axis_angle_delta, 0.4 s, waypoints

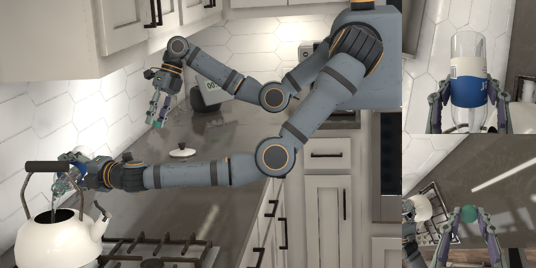R 663 -76 254, 31 31 -90, -41 -81 -42, 34. L 787 282 214, 92 -39 -5, -13 -17 -98, 61. Camera 90 1671 678, 23 -94 -25, -97 -22 -8

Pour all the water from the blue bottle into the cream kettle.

right position: 0.0 0.0 0.0; rotation: 0.79 -0.61 -0.08 0.2; gripper: 2.0
left position: -0.1 0.6 1.2; rotation: -1.00 -0.05 0.00 6.7; gripper: 5.1
